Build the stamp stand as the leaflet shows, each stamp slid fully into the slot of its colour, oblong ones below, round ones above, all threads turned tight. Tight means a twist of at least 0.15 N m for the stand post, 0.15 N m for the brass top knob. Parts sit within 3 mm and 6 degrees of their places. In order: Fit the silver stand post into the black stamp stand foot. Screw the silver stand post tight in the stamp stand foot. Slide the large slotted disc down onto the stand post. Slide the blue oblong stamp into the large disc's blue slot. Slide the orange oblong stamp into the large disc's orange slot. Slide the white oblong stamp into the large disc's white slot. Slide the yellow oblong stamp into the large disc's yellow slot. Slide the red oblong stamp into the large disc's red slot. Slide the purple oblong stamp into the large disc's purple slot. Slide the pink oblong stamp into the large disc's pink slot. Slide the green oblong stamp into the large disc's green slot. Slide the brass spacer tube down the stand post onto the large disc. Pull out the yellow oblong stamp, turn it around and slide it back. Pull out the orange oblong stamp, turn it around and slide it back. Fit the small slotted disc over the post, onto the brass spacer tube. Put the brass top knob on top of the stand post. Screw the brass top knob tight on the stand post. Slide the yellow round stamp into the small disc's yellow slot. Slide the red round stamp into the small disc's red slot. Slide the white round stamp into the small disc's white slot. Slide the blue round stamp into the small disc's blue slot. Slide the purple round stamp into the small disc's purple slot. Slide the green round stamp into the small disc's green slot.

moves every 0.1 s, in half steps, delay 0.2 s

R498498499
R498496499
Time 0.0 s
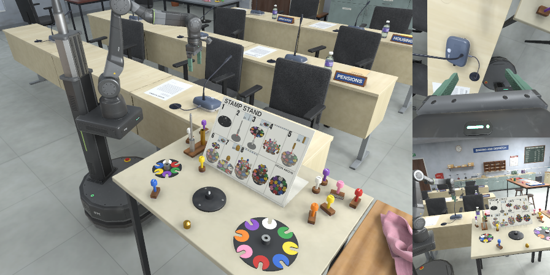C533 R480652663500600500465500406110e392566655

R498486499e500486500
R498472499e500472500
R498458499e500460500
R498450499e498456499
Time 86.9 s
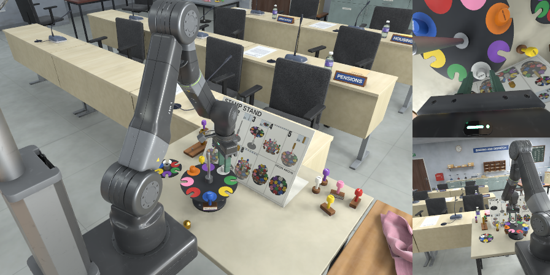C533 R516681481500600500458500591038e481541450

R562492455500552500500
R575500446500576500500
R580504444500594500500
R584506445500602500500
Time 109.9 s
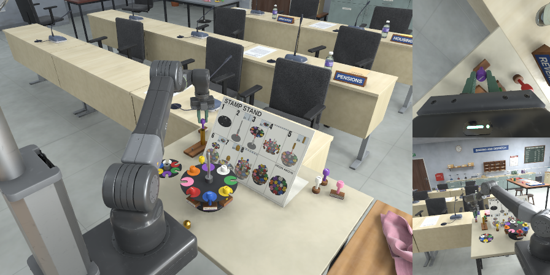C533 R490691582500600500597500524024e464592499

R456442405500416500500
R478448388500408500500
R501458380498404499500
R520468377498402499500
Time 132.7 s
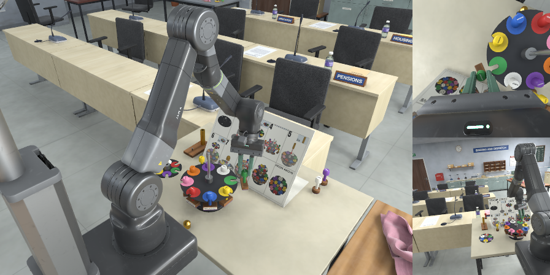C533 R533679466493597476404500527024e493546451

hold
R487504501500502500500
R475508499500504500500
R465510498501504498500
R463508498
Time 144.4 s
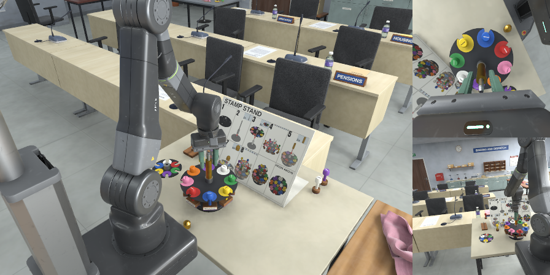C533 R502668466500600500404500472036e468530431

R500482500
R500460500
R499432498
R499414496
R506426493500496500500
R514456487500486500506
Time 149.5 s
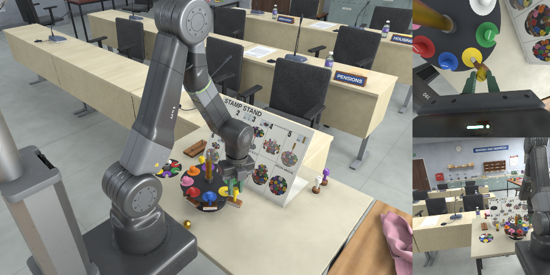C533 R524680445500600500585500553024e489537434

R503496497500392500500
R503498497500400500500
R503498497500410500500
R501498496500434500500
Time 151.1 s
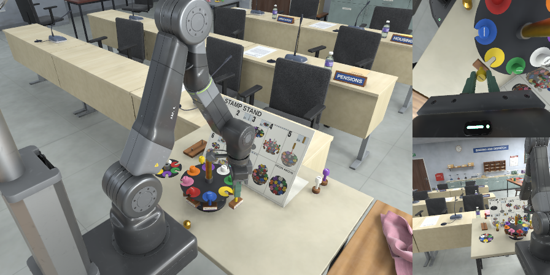C533 R525680444500600500488500599024e489537433

R492504508500498500500
R483508516
R475510522500498500500
R471508523
R471508523
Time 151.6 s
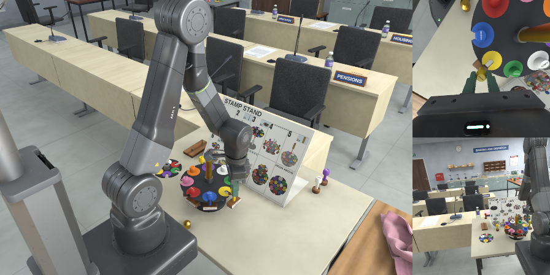C533 R522681447500600499487501599024e488537436

R475510522
R484512514
R490512506502500501514
R498508499
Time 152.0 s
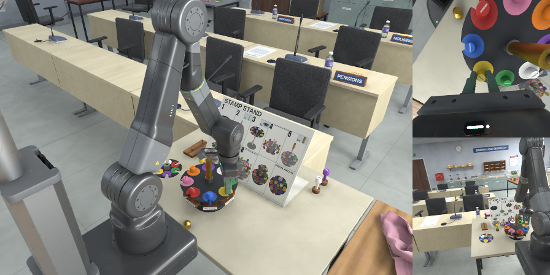C533 R517684452500600499487501599024e487538441

hold
R498500499
hold
hold
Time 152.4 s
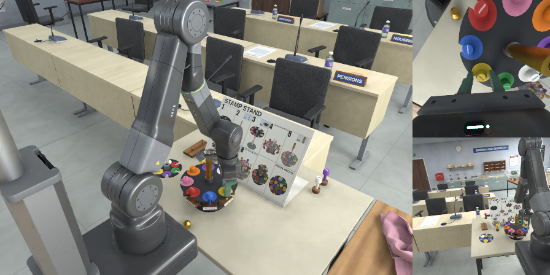C533 R517685452500600500487500599038e488539441

hold
R501482498
R499464502500500500504
R501448513501508498500
R501442527500518500500
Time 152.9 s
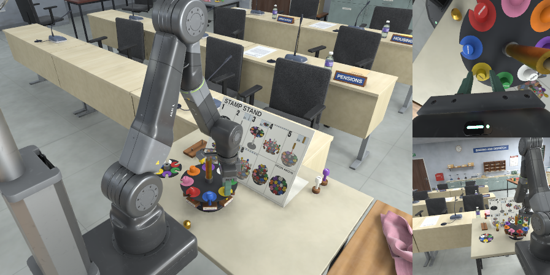C533 R517681452500600500487500599038e485537438

R505450557500540500500
R505466585500562500500
R502484604500576500500
R492494608500582500500
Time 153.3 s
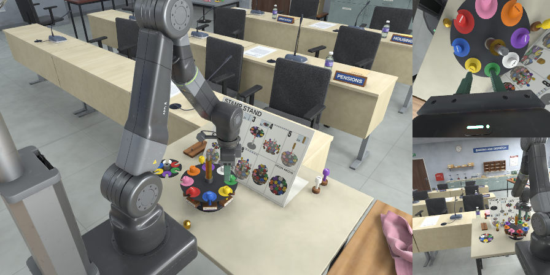C533 R518671464500600500515500599042e478534435

R465500588500578500500
R436500559500574500500
R407500521502578501500
R391502494502582501500
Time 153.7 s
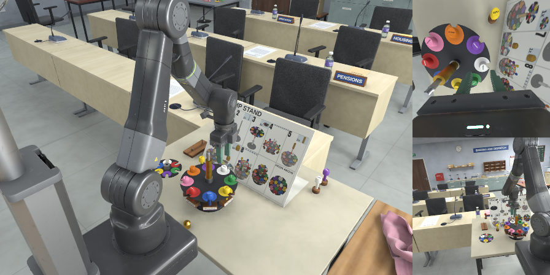C533 R511671482500600499566500575042e474536444

R397510481502570501500
R414518482501554502500
R444524486501532502500
R469526491500514500500
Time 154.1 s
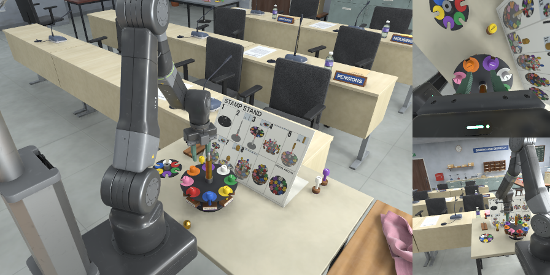C533 R490673481500600500594500534042e464534443

R489518495
hold
R501500498
hold
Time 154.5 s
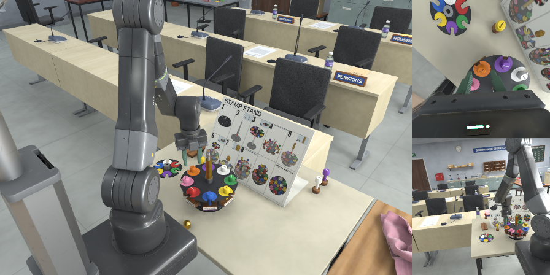C533 R486677480501600500596500528042e463535446

R499502498
R499514498
R501528498
R501536498
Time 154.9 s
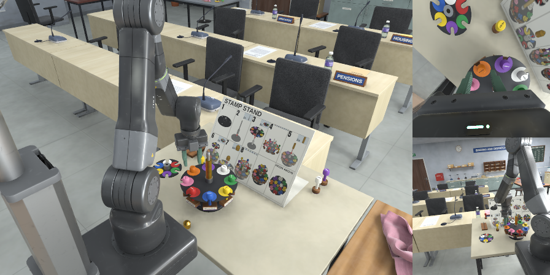C533 R486678480500600500596500528042e463536447

R501536498500500500460
R501522498500500500460
R501506498502500501460
hold
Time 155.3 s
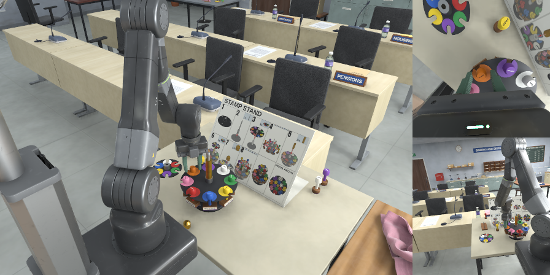C533 R486685480500600499596500528042e464540454

R499498498
R498500499500500500475
hold
R495494503
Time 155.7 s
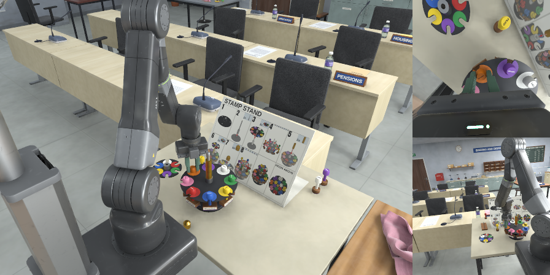C533 R486685480500600500596500528024e464540454

R490488507
R484486514
R481488517
R481488517500506500500
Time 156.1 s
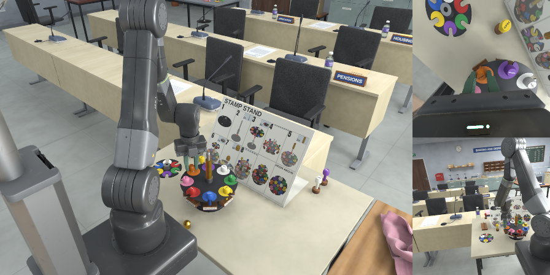C533 R484683482500600500596500528024e463539453

R484490514499514502500
R490494507499534502500
R496496501500558500500
R498496499500582500500
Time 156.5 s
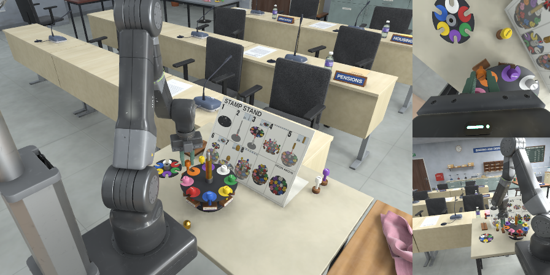C533 R481681485500600500599500516024e460539452

R498498501500600500500
R498498501500606500500
R498498501500608500500
R498496501500608500500
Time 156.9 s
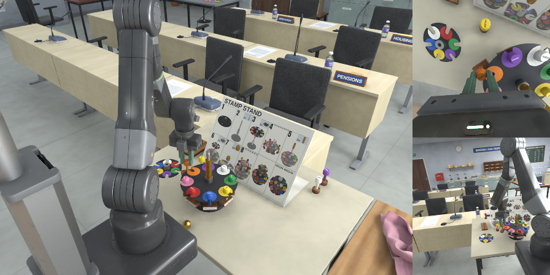C533 R480681485500600500587500450024e460538452

R496496501500608500500
R496496501500610500500
R498498501500610500500
R498498501500608500500
